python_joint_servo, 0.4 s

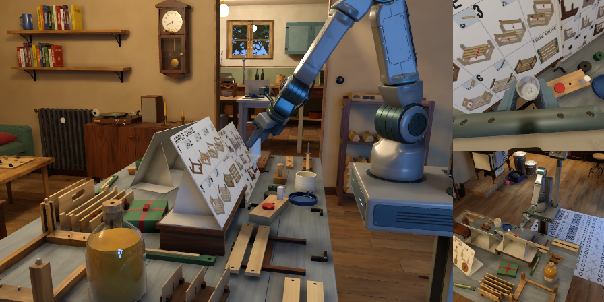R joints -32 10 -24 140 89 -21 -54, 499 -24 308, 54 -34 -77, -52 -85 1, 35. Torso joints 603. Camera 344 1156 563, 20 -95 -23, -98 -21 0
arm.servo_j([-0.561, 0.172, -0.420, 2.441, 1.550, -0.368, -0.939])
arm.gripper.move(0.035)
torso.move(0.603)

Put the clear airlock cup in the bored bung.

arm.servo_j([-0.602, 0.210, -0.302, 2.290, 1.773, -0.335, -1.252])
arm.gripper.move(0.025)
